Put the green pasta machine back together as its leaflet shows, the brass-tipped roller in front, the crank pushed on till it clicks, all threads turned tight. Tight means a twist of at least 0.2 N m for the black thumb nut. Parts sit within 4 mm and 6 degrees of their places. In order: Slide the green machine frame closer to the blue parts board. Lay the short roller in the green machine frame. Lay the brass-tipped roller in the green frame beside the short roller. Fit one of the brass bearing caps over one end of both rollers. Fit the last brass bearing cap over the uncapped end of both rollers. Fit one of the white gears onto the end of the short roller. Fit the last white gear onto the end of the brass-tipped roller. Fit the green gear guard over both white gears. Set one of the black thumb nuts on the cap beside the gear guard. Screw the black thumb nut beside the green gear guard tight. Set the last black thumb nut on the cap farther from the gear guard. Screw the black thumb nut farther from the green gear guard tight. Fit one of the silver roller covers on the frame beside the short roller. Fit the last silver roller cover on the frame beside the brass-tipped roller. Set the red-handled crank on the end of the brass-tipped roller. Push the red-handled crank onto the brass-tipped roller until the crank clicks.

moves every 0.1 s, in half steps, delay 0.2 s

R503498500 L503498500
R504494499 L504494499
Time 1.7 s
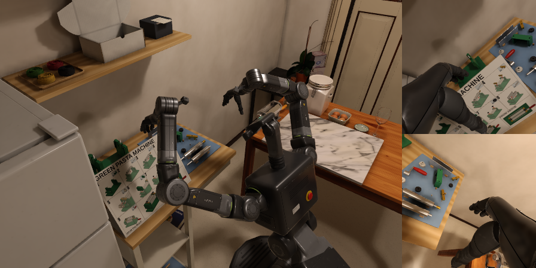C537 R536698565500600500431500573096t515488623i521606624m504606625r487607622l472604602e617685577 L450686495500600500569500427096t515512623i521394624m504394625r487393622l472396602e471694424

R505486496e494496502 L506484498e497496508
R506474495501500502500e494488502 L506472495501500502500e495490510
R506464495e496478501 L506464495e497480508
R506458498501500502500e499470496 L506458495e501470507
R504450499e499462493 L506450498e505460509
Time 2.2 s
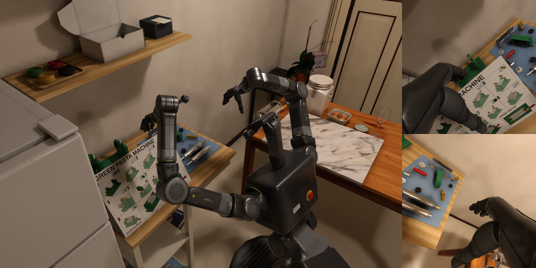C537 R536696565500600500431500573096t515488623i521606624m504606625r487607622l472604602e617683577 L451684495500600500569500427096t515512623i521394624m504394625r487393622l472396602e470693425

R504444499e498456491 L504442499501500502500e508454512
R504442499e498454488 L503440500e509450511
R502446499e501454489 L503446500e509452508
R503454500e502456490 L503452500e510456505
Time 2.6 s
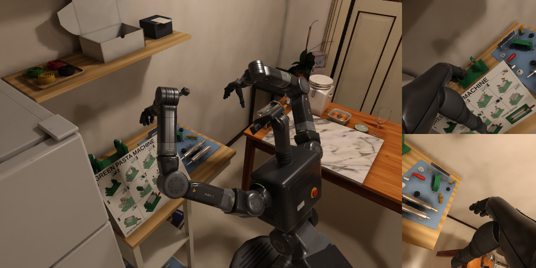C537 R537686564499600501431499573096t515488623i521606624m504606625r487607622l472604602e617676576 L451674494500600501569501427096t515512623i521394624m504394625r487393622l472396602e471686426

R503456500e505458490 L503454500e508456503
R503456500e505458490 L502456499e508456501
R503456500e502458490 L503456500e508458501
R503456500e503458492 L503456500e510458502
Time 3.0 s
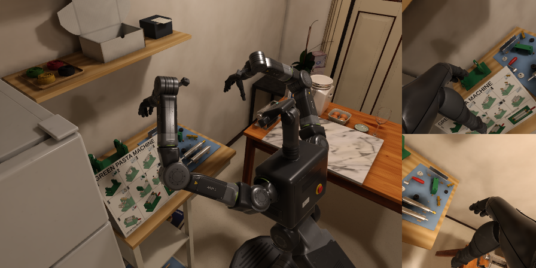C537 R537676564500600501431499573096t515488623i521606624m504606625r487607622l472604602e617667574 L451664494499600501569501427096t515512623i521394624m504394625r487393622l472396602e473676427

R502454499e502458490 L503454500e510456505
R500456500e502458490 L503456500e510458505
R501458502e502460490 L503456500e510458505
R501462502e503462492 L501460502500500500500e508460503
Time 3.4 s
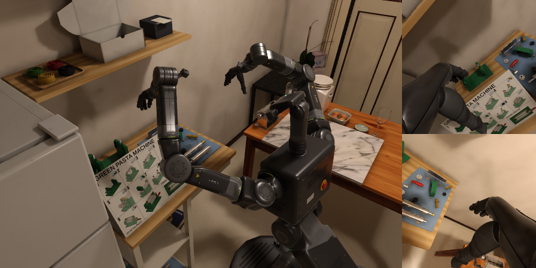C537 R537667564500600501431499573096t515488623i521606624m504606625r487607622l472604602e618658571 L451655494499600501569501427096t515512623i521394624m504394625r487393622l472396602e475668427

R503460500e502464493 L501462502e507462505
R503458500e502462493 L503458500e507462505
R503458500e502460493 L503458500e507460505
R503460500e502460493 L503458500e507460502
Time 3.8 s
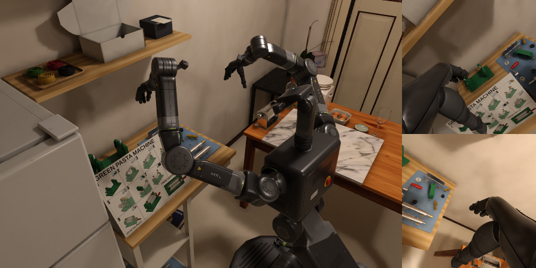C537 R536660564500600501431499573096t515488623i521606624m504606625r487607622l472604602e619650570 L451648494500600501569501427096t515512623i521394624m504394625r487393622l472396602e477660428

R503460500e502460493 L501460502e505460503
R501458502e500460494 L501456502e508460506
R501458502e500460494 L503458500e505460506
R503458500e500460494 L503458500e505460506
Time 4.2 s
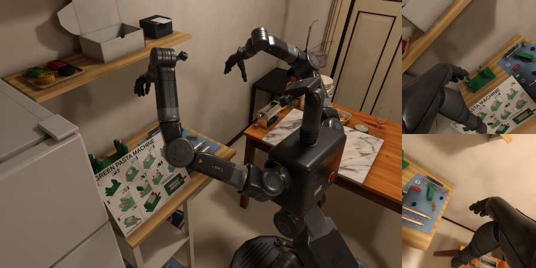C537 R536652564500600501431499573096t515488623i521606624m504606625r487607622l472604602e619642568 L451640494500600501569501427096t515512623i521394624m504394625r487393622l472396602e478652429

R503458500e500460494 L503458500500500500500e505460506
R502458499500500500500e499460496 L501458502e506460508
R501458502e498460494 L501456502e505460509
R501460502e497462497 L503460500e504462507
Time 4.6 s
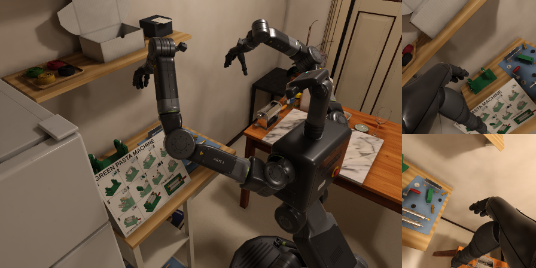C537 R536644565500600501431499573096t515488623i521606624m504606625r487607622l472604602e619635567 L451632495500600501569501427096t515512623i521394624m504394625r487393622l472396602e479644430

R503460500e499462498 L503462500e504464507
R502460499e499462498 L503458500497500500500e503464510
R503460500499500498500e499460498 L503458500e502462512
R503464500e500462503 L503464500e498468507
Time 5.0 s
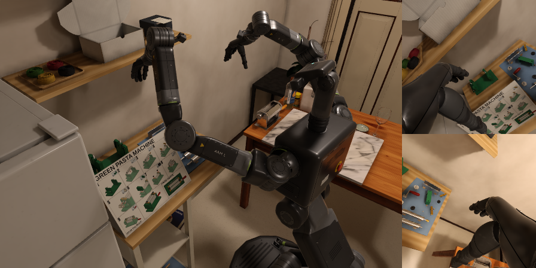C537 R536636565500600500431499573096t515488623i521606624m504606625r487607622l472604602e619627566 L451624495500600501569501427096t515512623i521394624m504394625r487393622l472396602e480637431

R503472500e500472503 L501474502e497480505
R503482500e500484503 L502480499e497490508
Le499500511
L504494499
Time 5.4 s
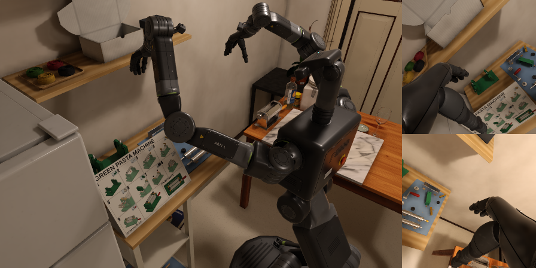C537 R536629565500600500431500573096t515488623i521606624m504606625r487607622l472604602e619619566 L450617495500600500569500427096t515512623i521394624m504394625r487393622l472396602e480630433

hold
hold
hold
hold
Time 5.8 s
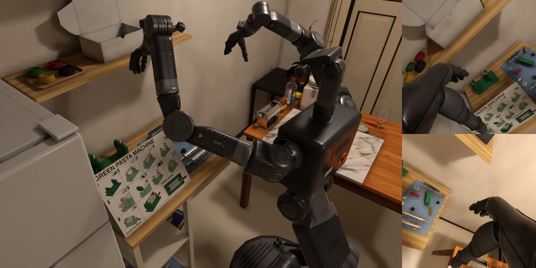C537 R536629565501600500431500573096t515488623i521606624m504606625r487607622l472604602e619619567 L450617495500600500569500427096t515512623i521394624m504394625r487393622l472396602e480631434

R502498499
R500500497497500503500
R498504494490500506500
R497510490482498510500
R494514484475498514500e512516511
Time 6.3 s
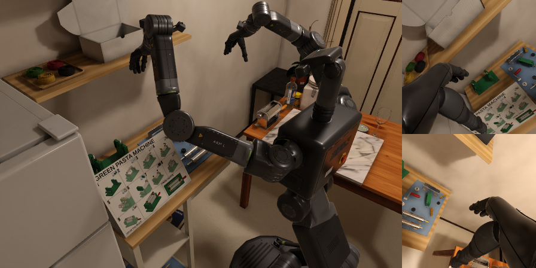C537 R535629565500600498431501573096t515488623i521606624m504606625r487607622l472604602e619619567 L450616495500600500569500427096t515512623i521394624m504394625r487393622l472396602e480630434

R492516478466498516500e519518513
R492516472459500519500e521522516
R491514465450502522500e523530520
R492508462441504524500e528536521
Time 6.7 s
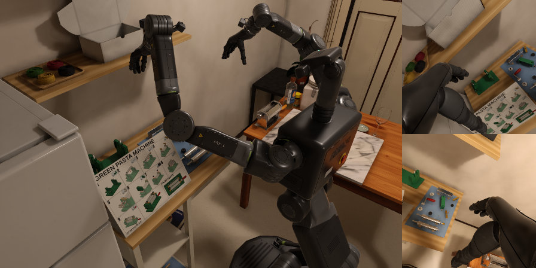C537 R533632561491597479430508571096t515488623i521606624m504606625r487607622l472604602e621622569 L450616495500600500569500427096t515512623i521394624m504394625r487393622l472396602e480630434

R493500461431506524500e531540521
R497490460421510525500e535548523
R502476462411514526500e542548522
R508462469403518525500e548548519
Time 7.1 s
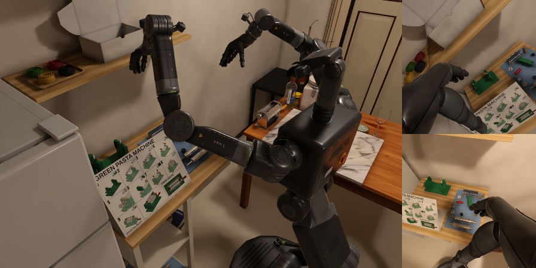C537 R530633552475578443430526566096t515488623i521606624m504606625r487607622l472604602e626629573 L450616495500600500569500427096t515512623i521394624m504394625r487393622l472396602e480630434

R515446484395520521500e551552517
R521434503387522518500e554556514
R525426526381522515500e556554510 L502498499
R533422551373524511500e565554505
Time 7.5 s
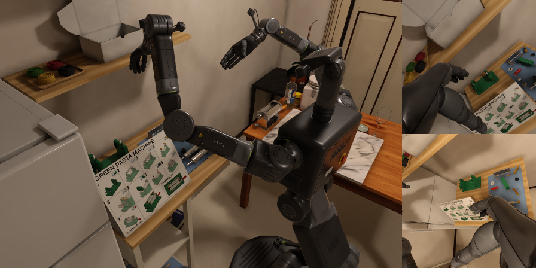C537 R531623545458521412431555547096t515488623i521606624m504606625r487607622l472604602e636639577 L450616495500600500569500427096t515512623i521394624m504394625r487393622l472396602e480630434

R539426580367526508500e567556501
R546438606365524505500e567550495
R552456629361524503500e570544490
R561480648358522503500e572544486
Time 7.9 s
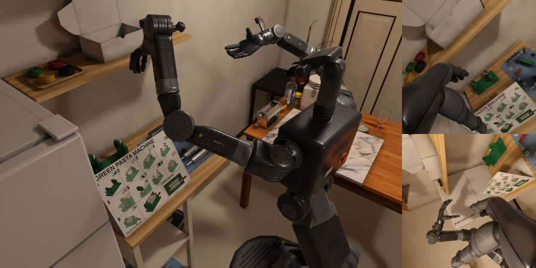C537 R536605558444447436431572500096t515488623i521606624m504606625r487607622l472604602e648649578 L450616495500600500569500427096t515512623i521394624m504394625r487393622l472396602e480630434

R565508660355522503500
R570538662357522501500
R576566656358522503500
R582592643359522505500
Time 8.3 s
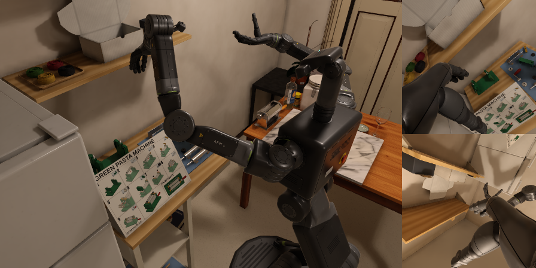C537 R548602591441421516426545450096t515488623i521606624m504606625r487607622l472604602e662657575 L450616495500600500569500427096t515512623i521394624m504394625r487393622l472396602e480630434

R585614622366522506500
R591632601370526505500
R600648583376532503500
R619664569385540498500
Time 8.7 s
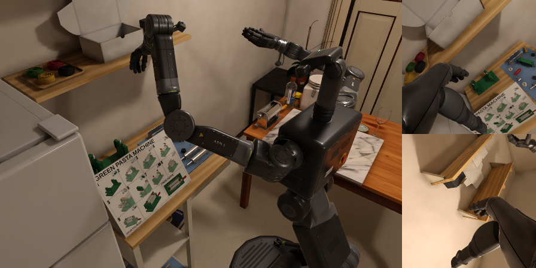C537 R564624622450470581417488445096t515488623i521606624m504606625r487607622l472604602e676661569 L450616495500600500569500427096t515512623i521394624m504394625r487393622l472396602e480630434

R635672550397544493500
R651670532404548490500
R650656506414546489500
R646638483421546491500
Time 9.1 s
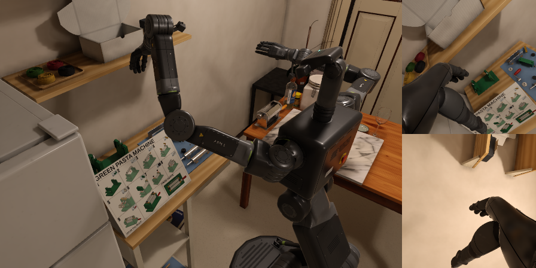C537 R589660636475540588407463490096t515488623i521606624m504606625r487607622l472604602e690660560 L450616496500600500569500427096t515512623i521394624m504394625r487393622l472396602e480630434

R633616465430542492500
R619596454435540492500
R602576450445536494500
R586560450454532495500
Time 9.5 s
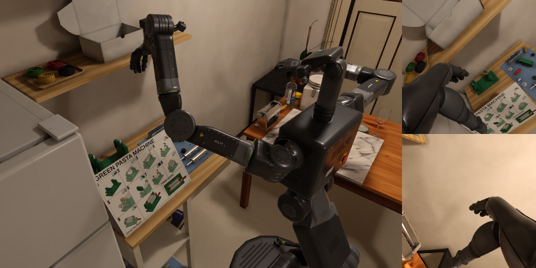C537 R619689631502581559410476536096t515488623i521606624m504606625r487607622l472604602e700656549 L451616495500600500569500427096t515512623i521394624m504394625r487393622l472396602e480630434

R570546453461526497500e518474466
R556534458468522496500
R541522468476516497500
R524510479486510499500
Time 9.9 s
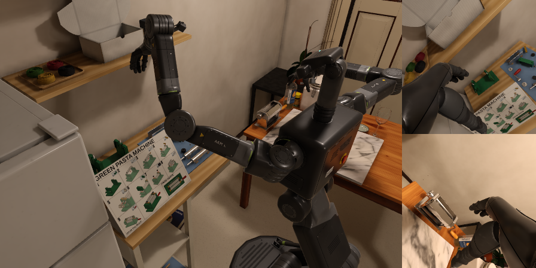C537 R636701621514595530419493558096t515488623i521606624m504606625r487607622l472604602e706651541 L451616495500600500569500427096t515512623i521394624m504394625r487393622l472396602e480630434

R511504491493504498500
R502500496
hold
hold
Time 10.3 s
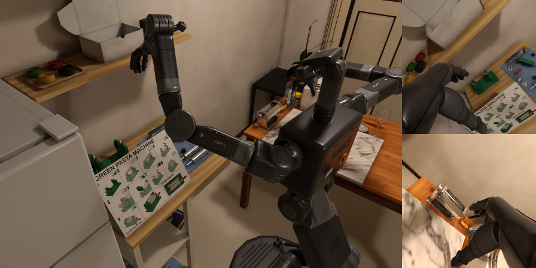C537 R641704617516597520423500564096t515488623i521606624m504606625r487607622l472604602e707648538 L451616495500600500569500427096t515512623i521394624m504394625r487393622l472396602e480630434

hold
R499498498
hold
hold
R497496497
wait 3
B500500502
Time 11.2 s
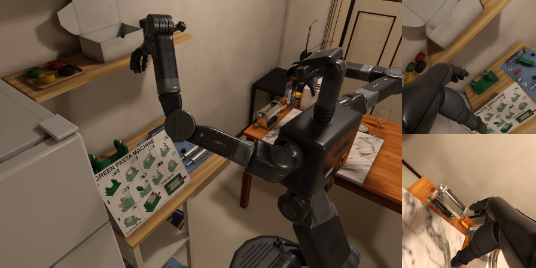C537 R641704617517597520423500564096t515488623i521606624m504606625r487607622l472604602e707648538 L451616495500600500569500427096t515512623i521394624m504394625r487393622l472396602e480630434

B501499507
B503497514
B504495520
B506494527
B507493534
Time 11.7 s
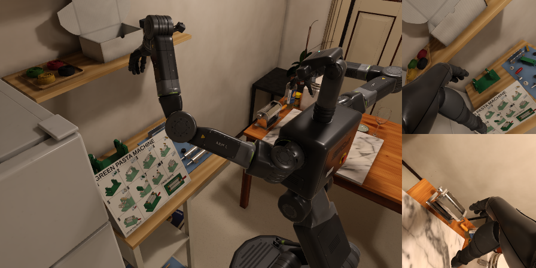C537 R636703618516597521421500561096t515488623i521606624m504606625r487607622l472604602e705648541 L450616492500600500571500429096t515512623i521394624m504394625r487393622l472396602e481630433

B508492541
B509491547
B511489553
B512488558
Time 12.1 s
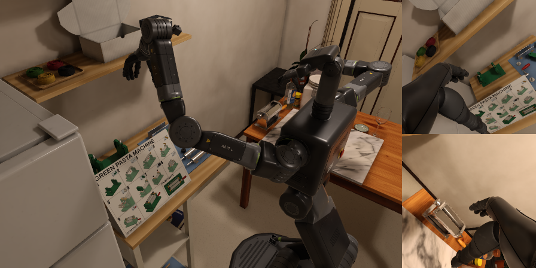C537 R619704626514597522415500553096t515488623i521606624m504606625r487607622l472604602e697648555 L447616481500600500578500437096t515512623i521394624m504394625r487393622l472396602e484630426

B513487563
B514487568
B515486571
B516485575
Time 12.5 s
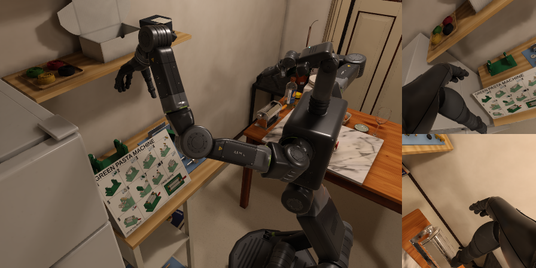C537 R589704635510597524407500537096t515488623i521606624m504606625r487607622l472604602e679648577 L445616461500600500588500452096t515512623i521394624m504394625r487393622l472396602e490630414

B516485579
B517484582
B517484583
B518483586
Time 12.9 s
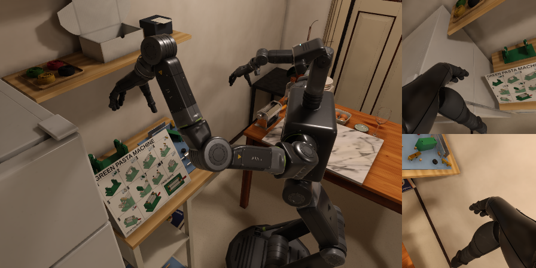C537 R549704638504597526401500515096t515488623i521606624m504606625r487607622l472604602e650648601 L448616436500600500596500473096t515512623i521394624m504394625r487393622l472396602e502630400

B518483586
B518483587
B518484585
B518484586
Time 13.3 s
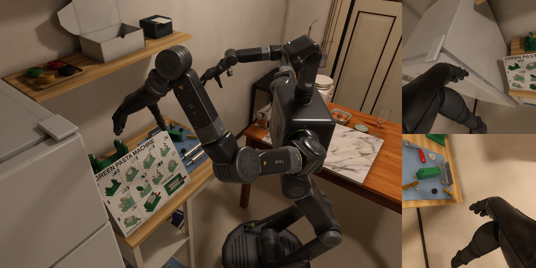C537 R504704630498597526401500490096t515488623i521606624m504606625r487607622l472604602e612648620 L458616409500600500600500498096t515512623i521394624m504394625r487393622l472396602e519630389

B518483584
B517484582
B516484580
B516485577
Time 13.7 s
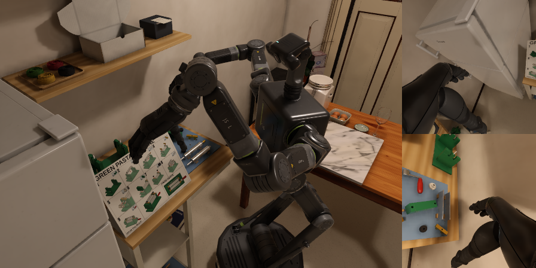C537 R463704611491597525406500465096t515488623i521606624m504606625r487607622l472604602e569649629 L473616386500600500597500523096t515512623i521394624m504394625r487393622l472396602e538631381

B515486573
B515486570
B513487566
B513488562
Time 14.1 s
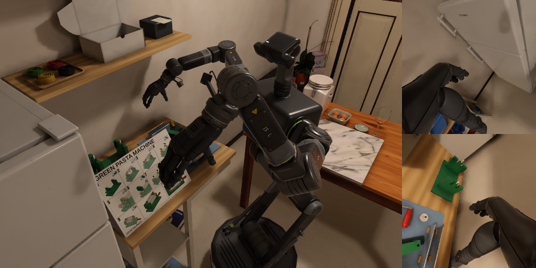C537 R432704586486597522417500445096t515488623i521606624m504606625r487607622l472604602e531648627 L492616369500600500590500544096t515512623i521394624m504394625r487393622l472396602e557631379

B511489555
B510490550
B509491544
B508492538
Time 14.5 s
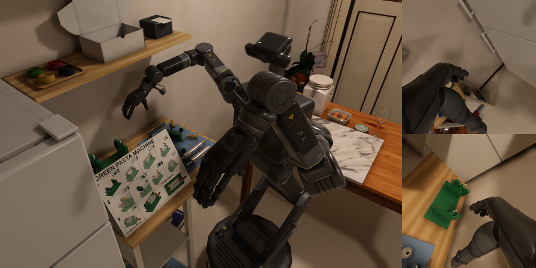C537 R411704562482597519428500431096t515488623i521606624m504606625r487607622l472604602e501649619 L509616359500600500580500559096t515512623i521394624m504394625r487393622l472396602e572631380

B506494531
B505495525
B503496518
B502498510
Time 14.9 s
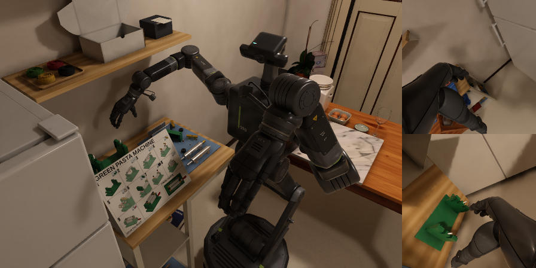C537 R401704546480597517435500424096t515488623i521606624m504606625r487607622l472604602e482648612 L520616354500600500574500568096t515512623i521394624m504394625r487393622l472396602e581631383

hold
hold
hold
E492502
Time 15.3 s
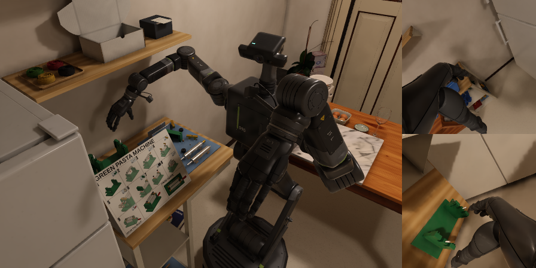C537 R399704542480597517437500422096t515488623i521606624m504606625r487607622l472604602e477648609 L523616354500600500572500570096t515512623i521394624m504394625r487393622l472396602e584631384

E471509
E441518
E408527
E379536
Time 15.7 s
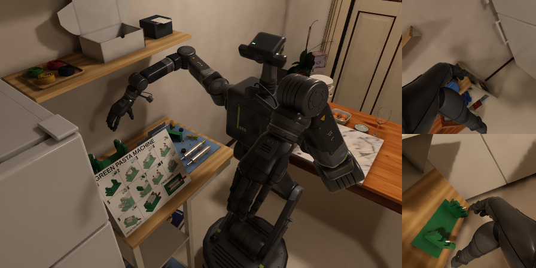C537 R399704542480597517437500422096t515488623i521606624m504606625r487607622l472604602e477648609 L523616354500600500572500570096t515512623i521394624m504394625r487393622l472396602e584630384

E358542
E347545
E347545
E359542
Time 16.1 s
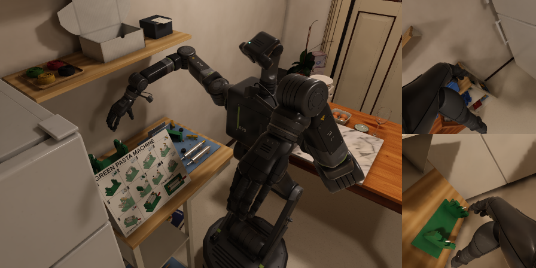C537 R399704542480597517437500422096t515488623i521606624m504606625r487607622l472604602e477648609 L523616354500600500572500570096t515512623i521394624m504394625r487393622l472396602e584630384

E379536
E409527
E444516
hold
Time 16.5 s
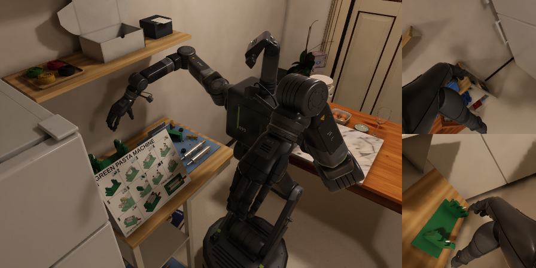C537 R399704542480597517437500422096t515488623i521606624m504606625r487607622l472604602e477648609 L523616354500600500572500570096t515512623i521394624m504394625r487393622l472396602e584630384

hold
hold
hold
hold
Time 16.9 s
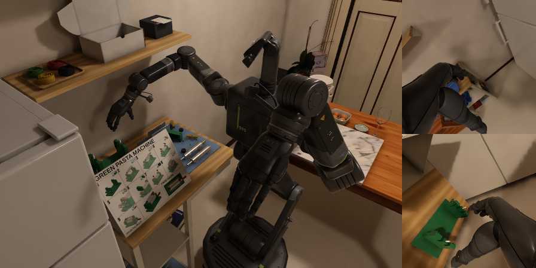C537 R399704542480597517437500422096t515488623i521606624m504606625r487607622l472604602e477648609 L523616354500600500572500570096t515512623i521394624m504394625r487393622l472396602e584630384

hold
R487498491t500502501i500498501m500498500r500498500l500499501
R470502478t500507501i500493501m500492500r500492500l500495503
R450508468t500511501i500489501m500488500r500488500l500492504
R437516458500502500500t500512500i500487500m500488500r500488500l501492504
R428532453t500512500i500489500m500488500r500488500l501492504
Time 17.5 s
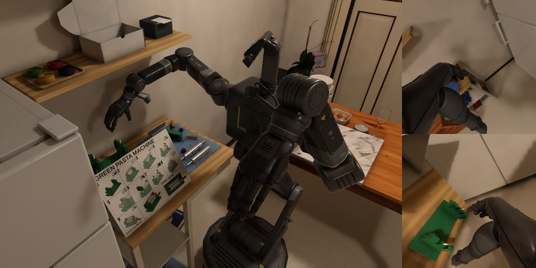C537 R396704540480597516437500422092t515493624i521600626m504601625r488601622l472601604e474650607 L523616354500600500572500570096t515512623i521394624m504394625r487393622l472396602e584630384

R422546449501502502500t500512500i500489500m500488500r500488500l500492503
R422560449501502502500t500514500i500488500m500488500r500488500l500491502
R425564450501504502500t500513500i500488500m500488500r500488500l500488501
R432564456t500511500i500489500m500488500r500489500l500488500
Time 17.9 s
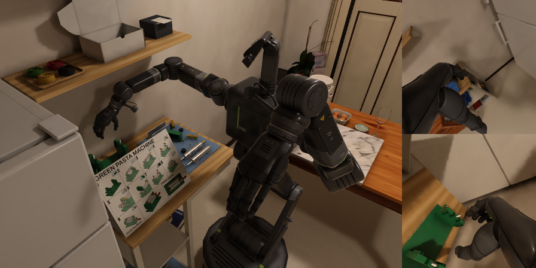C537 R381711531481597517436501423061t515508624i521585626m504585625r488585622l472590609e462658598 L523616354500600500572500570096t515512623i521394624m504394625r487393622l472396602e584630384

R441562461499502503500t500502500i500498500m500499500r500494500l500492500
R456558471t501514498i500492499m500496499r500496500l500494500
R469552481t500501500i500498500m500497500l500497500
R480542489t500503500i500497500m500498500l500498500
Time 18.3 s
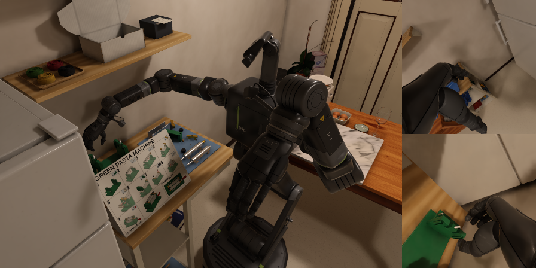C537 R368725522481597517435500424040t515519624i521574626m504575625r488573622l472577609e451668585 L523616353500600500572500570096t515512623i521394624m504394625r487393622l472396602e584630384

R490530492t501513497i500492498m500494499
R496516495t500499500i500501500m500499500
hold
Rt499491502i500505501
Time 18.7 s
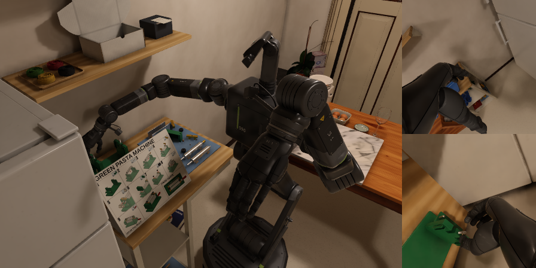C537 R363733520480597517435500424022t516531623i521566624m504570625r488572622l472574609e448673579 L523616353500600500572500570096t515512623i521394624m504394625r487393622l472396602e584630384

R504496500500502500500
hold
hold
hold
